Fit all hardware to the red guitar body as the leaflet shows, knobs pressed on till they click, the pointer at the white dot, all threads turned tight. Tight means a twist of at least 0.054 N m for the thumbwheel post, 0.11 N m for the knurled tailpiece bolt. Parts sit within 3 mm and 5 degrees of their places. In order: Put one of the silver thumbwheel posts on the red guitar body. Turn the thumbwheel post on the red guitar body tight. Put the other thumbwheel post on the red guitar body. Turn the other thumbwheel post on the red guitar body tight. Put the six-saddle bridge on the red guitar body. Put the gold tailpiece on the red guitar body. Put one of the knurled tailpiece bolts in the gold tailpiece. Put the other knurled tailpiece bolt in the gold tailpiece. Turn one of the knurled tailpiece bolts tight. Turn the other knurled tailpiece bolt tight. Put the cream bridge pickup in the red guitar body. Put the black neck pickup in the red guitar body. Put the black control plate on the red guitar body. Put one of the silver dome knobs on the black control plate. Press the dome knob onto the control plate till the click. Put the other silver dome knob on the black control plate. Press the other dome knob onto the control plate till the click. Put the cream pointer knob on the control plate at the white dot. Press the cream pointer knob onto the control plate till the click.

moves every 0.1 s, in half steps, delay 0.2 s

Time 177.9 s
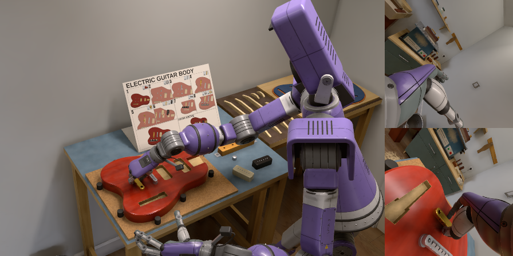C535 R467778553476590537416500446015t515527624i516569625m507544566r490542559e565737583 L494718446445500584583488554096t515512623i521394624m504394625r487393622e602752442

Ri500500501m500500506r500500505
Rt500502500i500498500
Rt501507499i501492499m500500501r500500499
Rt501512497i501488497m500500497r500500497
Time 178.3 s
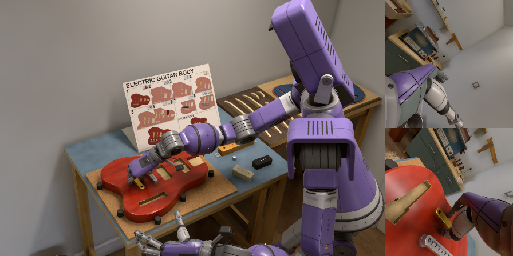C535 R467778553476590537416500446017t515526624i515572626m507544573r490540566e565737583 L494718446445500584583488554096t515512623i521394624m504394625r487393622e602752442

Rt500497500i500499500m500500501r500500501
R500492500r500500502
R500476500t499491502i499505502
R500464500t500496501
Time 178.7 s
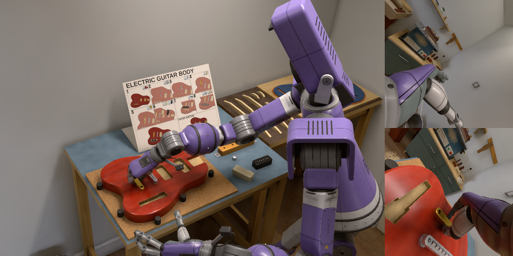C535 R468777553476590537416500446012t515528623i515567625m507544573r490540566e564737583 L494718446445500584583488554096t515512623i521394624m504394625r487393622e602752442

R500460500
R500468500i500499500
R500484500t500501500
hold
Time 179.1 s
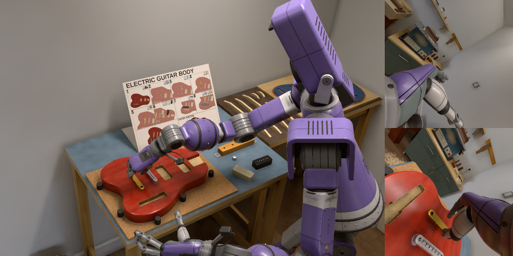C535 R468770553476590537416500446018t515524624i515570626m507544574r490540566e563735584 L494718446445500584583488554096t515512623i521394624m504394625r487393622e602752442

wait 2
Rt500496501i500505501
Rt500485502i500517502
Rt500473501i500525500
Rt500470499i500530497
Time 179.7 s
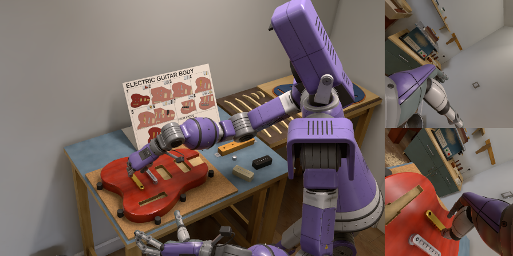C535 R468769553476590537416500446024t515520626i515575627m507544574r490540566e563735584 L494718446445500584583488554096t515512623i521394624m504394625r487393622e602752442

hold
Rt500488497
Rt500494498
hold
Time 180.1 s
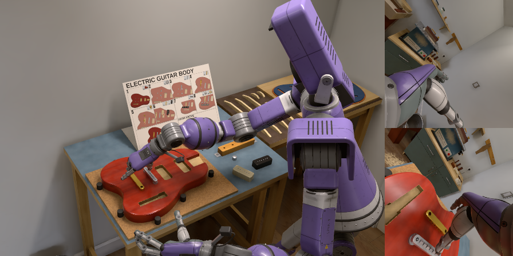C535 R468769553476590537416500446068t515491624i515604624m507544574r490540566e563735584 L494718446445500584583488554096t515512623i521394624m504394625r487393622e602752442

hold
hold
hold
R500488500t500507502i500494502
R500476500t500513502i500488502
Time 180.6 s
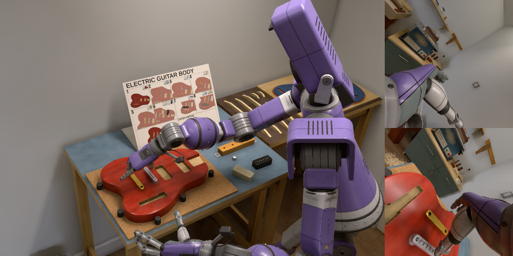C535 R468769553476590537416500446072t515488623i515605624m507544574r490540566e563735584 L494718446445500584583488554096t515512623i521394624m504394625r487393622e602752442

R498482500t500515501i500485499
Rt500512497i500489497
R500500500t500509491i500491490
Rt501511484i501490484
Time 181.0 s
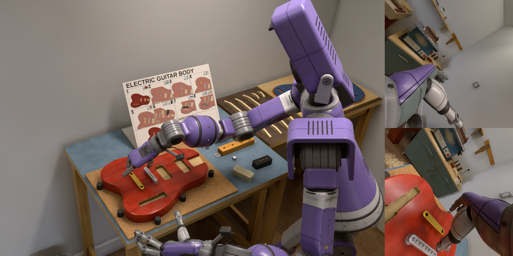C535 R467766553476590537416500446051t515501625i515590625m507544574r490540566e562734584 L494718446445500584583488554096t515512623i521394624m504394625r487393622e602752442

Rt501510485i501489486
Rt501511490i501490492
Rt501512496i501490498
Rt500503499i500498499m500500499 B500501500
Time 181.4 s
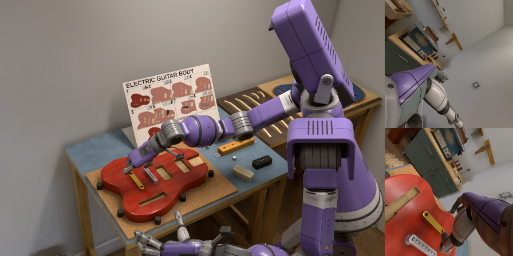C535 R467766553476590537416500446031t516515609i516577609m507544574r490540566e563734584 L494718446445500584583488554096t515512623i521394624m504394625r487393622e602752442

Rt500502499i500497499m499500500 B504504495
Rt500501500i500498500 B510510486
B518517476
Rt500503500 B525523468
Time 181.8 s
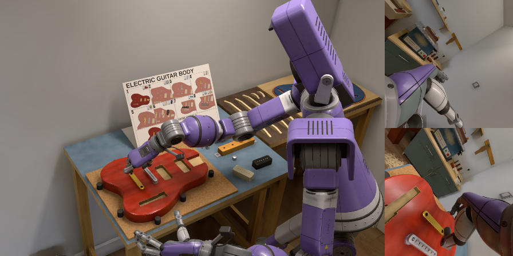C535 R466765555476590538415500447020t516522606i517571607m506544574r490540566e561734584 L491717447447499585584488553096t515512623i521394624m504394625r487393622e599752441

Rt500502499i500497499 B530528461
Rt500501500i500499500 B532531458
Rt500501499i500498499 B533531457
Rt501501500i500501500 B531529460
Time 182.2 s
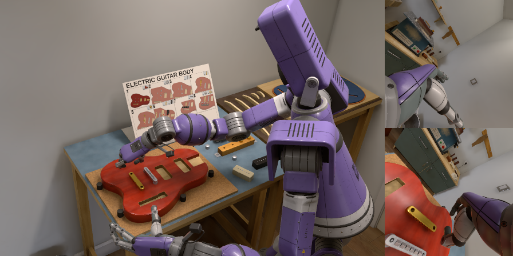C535 R457766562480590540410500456016t517524606i517568608m506544574r490540566e553734582 L471718453455500589589488544096t515512623i521394624m504394625r487393622e575752436

B526525465
B521520472
B514513481
B506505492
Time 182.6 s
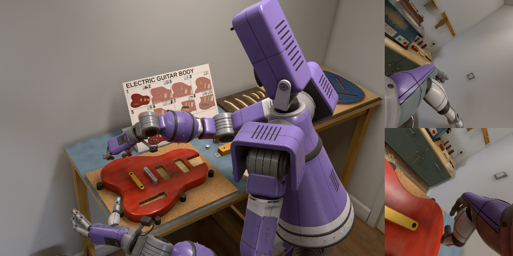C535 R445766574486590542406500467016t517526606i517569608m506544574r490540566e545734581 L445718463467500594594488533096t515512623i521394624m504394625r487393622e550752433

hold
hold
hold
hold
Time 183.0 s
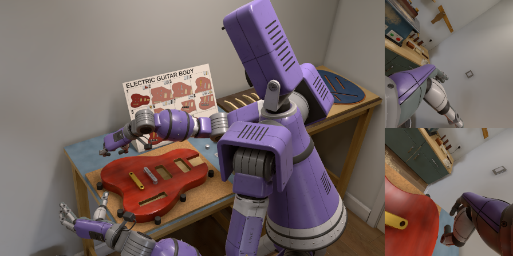C535 R445766575486590542405500469016t518526606i517569608m506544574r490540566e544734582 L443718465468500595594488531096t515512623i521394624m504394625r487393622e547752434

hold
hold
hold
R522492509
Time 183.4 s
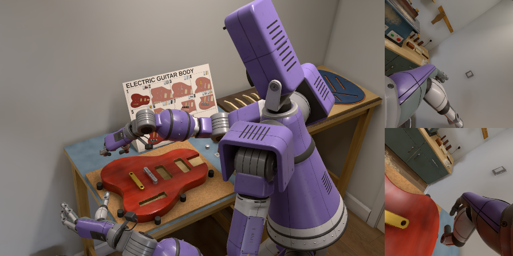C535 R445766575486590542405500469016t518526606i517569608m506544574r490540566e545734582 L443718465468500595594488531096t515512623i521394624m504394625r487393622e547752434

R545486522498502500500
R567486535496504498500
R582488542492506498500e560524557
R592494546490508496500e569524561
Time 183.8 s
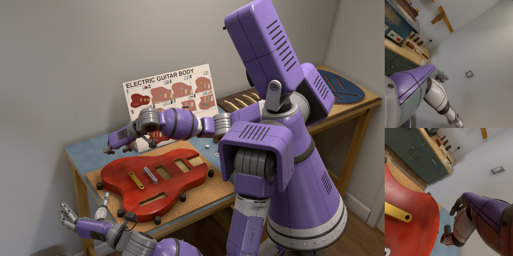C535 R453763579487590541405500470016t518526606i517569608m506544574r490540566e551738587 L443718465468499595594488531096t515512623i521394624m504394625r487393622e547752434

R596498548490508496500
R594498546490508496500
R592498546490510496500
R594502548488510495500
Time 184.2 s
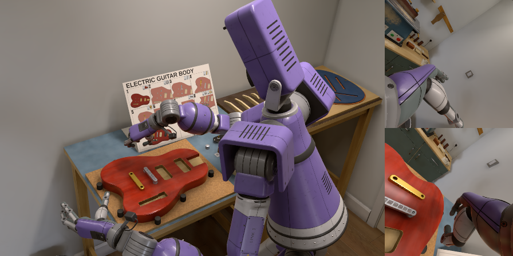C535 R471762588490593536403499474016t518526606i517569608m506544574r490540566e567744599 L443718465468499595594488531096t515512623i521394624m504394625r487393622e547752434

R596504548488508495500
R596504546488508495500
R594504546488510495500
R594504548490510496500
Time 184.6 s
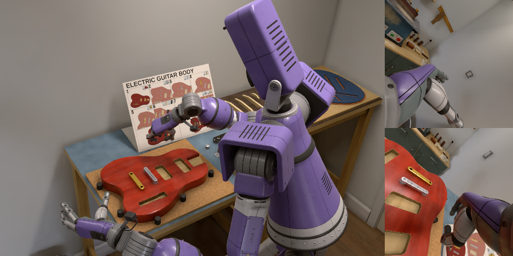C535 R495763598494596528402499481016t518526606i517569608m506544574r490540566e587746606 L443718465468499595594488531096t515512623i521394624m504394625r487393622e547752434

R594506548490508498500
R594508546488508497500
R594508546488510497500
R592510546490510498500
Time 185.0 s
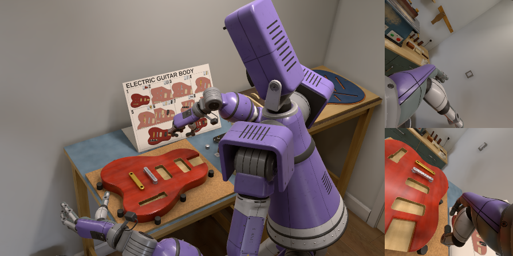C535 R516764608497598520401499488016t518526606i517569608m506544574r490540566e610742612 L443718465468499595594488531096t515512623i521394624m504394625r487393622e547752433

R592510546490508498500e604456500
R594512546490508498500e603456488
R594514546488508497500e595462476
R594516546488508497500e586472464
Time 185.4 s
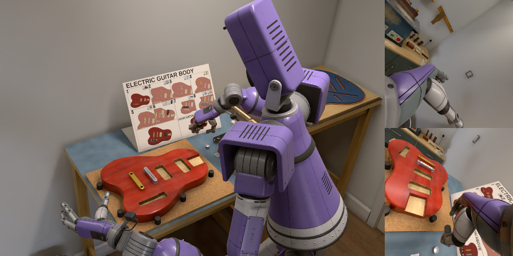C535 R534766616498599513400499494016t518526606i517569608m506544574r490540566e633733612 L443718465468499595594488531096t515512623i521394624m504394625r487393622e547752434

R594518546490508498500
R590522546490508498500
R590524546490508500500
R582530540494506500500
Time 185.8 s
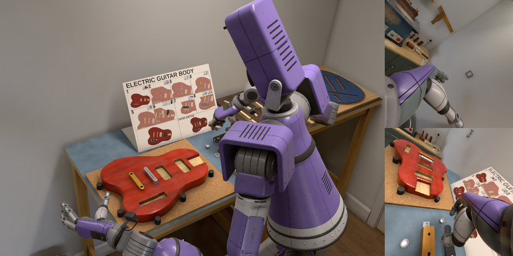C535 R554769625500600505400500499016t518526606i517569608m506544574r490540566e650728603 L443718465468499595594488531096t515512623i521394624m504394625r487393622e547752434

R567532531496504498500
R545536522
R524534511
R510522504
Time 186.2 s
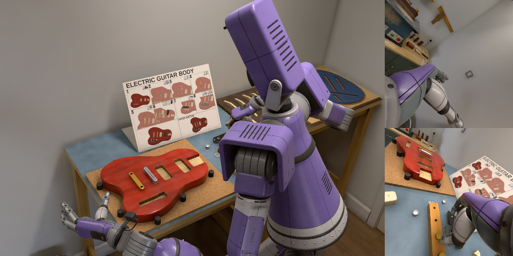C535 R571776633499600500400499503016t518526606i517569608m506544574r490540566e657727595 L443718465468499595594488531096t515512623i521394624m504394625r487393622e547752434

hold
hold
hold
hold
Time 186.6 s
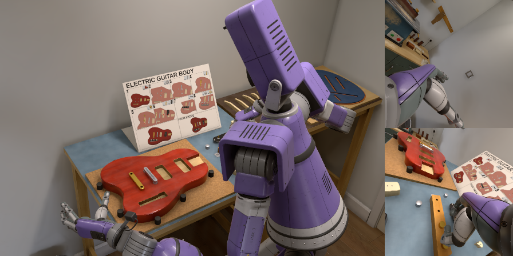C535 R573780634500600500400500503016t518526606i517569608m506544574r490540566e657728594 L443718465468500595594488531096t515512623i521394624m504394625r487393622e547752434

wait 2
R498522498500502500500
R496544498
R498548500
R500536500
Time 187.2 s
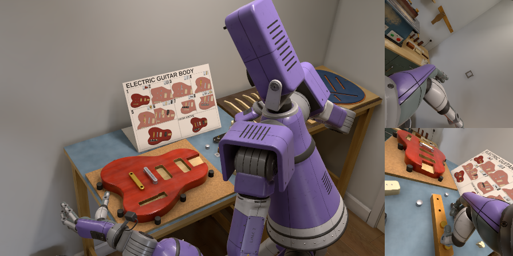C535 R572784634500600500400500504016t518526606i517569608m506544574r490540566e656729593 L443718465468500595594488531096t515512623i521394624m504394625r487393622e547752434

R500520500
hold
hold
hold
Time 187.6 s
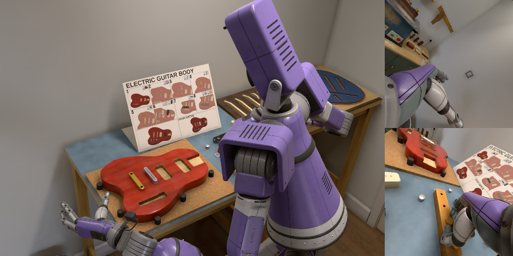C535 R572789634500600500400500504016t518526606i517569608m506544574r490540566e655731593 L443718465468500595594488531096t515512623i521394624m504394625r487393622e547752434

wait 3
Rt500505500i500495500
hold
hold
Ri501495500
Ri501495500
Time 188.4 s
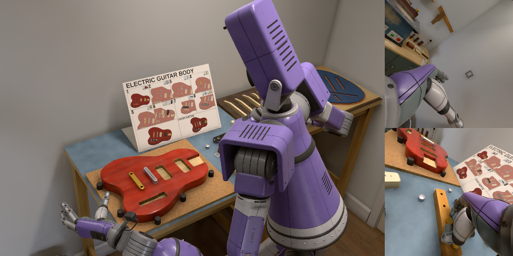C535 R572789634500600500400500504009t518530606i517565608m506544574r490540566e655731593 L443718465468500595594488531096t515512623i521394624m504394625r487393622e547752434

Rt500501500i501495500
Rt500502500i500495500
R500502500t500500499i500499499
R500504500t500502499i500497498m501500498r500500498
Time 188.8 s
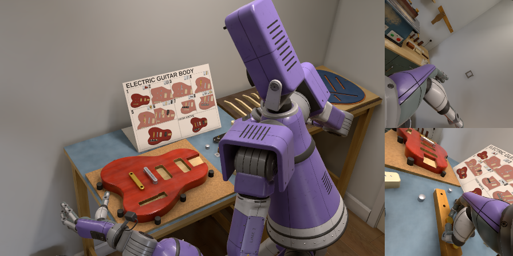C535 R572789634500600500400500504006t517531606i518561608m506544574r490540566e655731593 L443718465468500595594488531096t515512623i521394624m504394625r487393622e547752434

Rt501505498i501495497m501500497r500500497
R502504500
Rt500506498i501494498m500500497r500500497
Rm500500497r500500497
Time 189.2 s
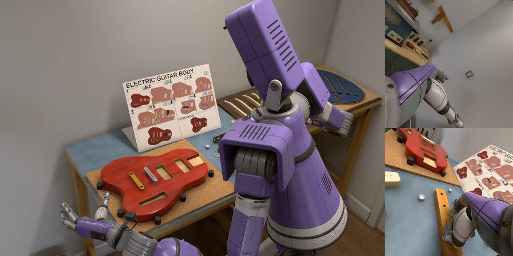C535 R572790634500600500400500504005t518532606i518560607m507544571r490540563e655731592 L443718465468500595594488531096t515512623i521394624m504394625r487393622e547752434

Rt500505498i501493498m500500497
Rm500500497r500500497
hold
Ri501493497m500500497r500501497
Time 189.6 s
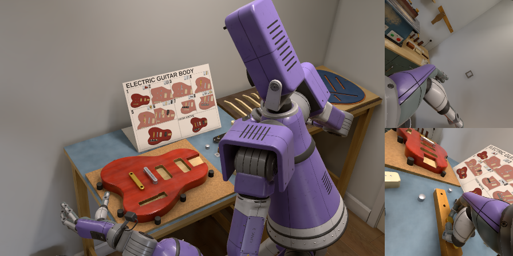C535 R572789634500600500400500504005t518532606i518560608m507544568r490540560e655731592 L443718465468500595594488531096t515512623i521394624m504394625r487393622e547752434

hold
Rm500500497r500501498
R500492500
R500478500
R500462500m500501499r500501499
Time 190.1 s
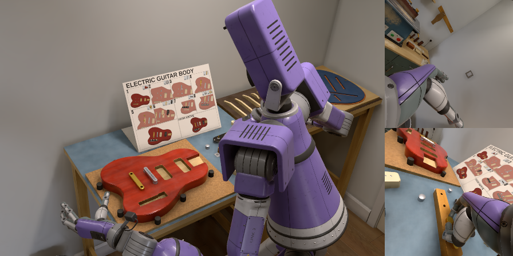C535 R572789634500600500400500504005t518532606i518560608m507544564r490541557e655731592 L443718465468500595594488531096t515512623i521394624m504394625r487393622e547752434

R500448500
R490440494
R473440481500498500500
R451448468500490500500
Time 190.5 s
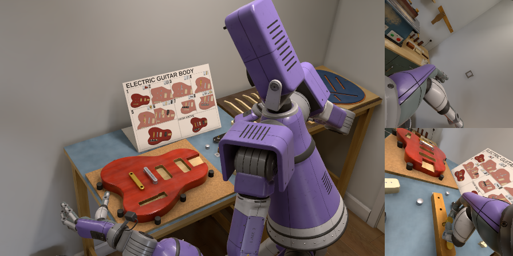C535 R572780634500600500400500504005t518532606i518560608m507545563r490542556e657727594 L443718465468499595594488531096t515512623i521394624m504394625r487393622e547752434

R430464455500480500500
R416476446500474500500
R410482444500472500500
R412486442498472502500
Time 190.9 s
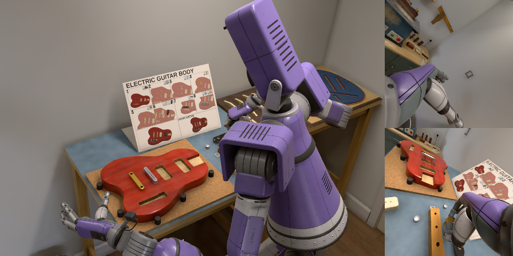C535 R557770624500600501400500491005t518532606i518560608m507545563r490542556e650725605 L443718465468500595594488532096t515512623i521394624m504394625r487393622e547752434

R412488442498472502500e421498559
R412488442500470502500e410514546
R410490442500470502500e401532528
R408492442498470502500e391546511
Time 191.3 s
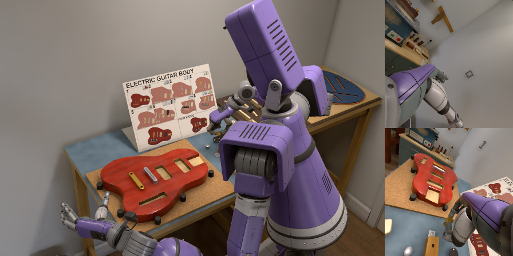C535 R540767613501600500404501473005t518532606i518560608m507545563r490542556e633725618 L443718465468500595594488532096t515512623i521394624m504394625r487393622e547752434

R408492440498470502500e386550499
R410494440500470502500
R410494442500472502500
R408494440500470502500
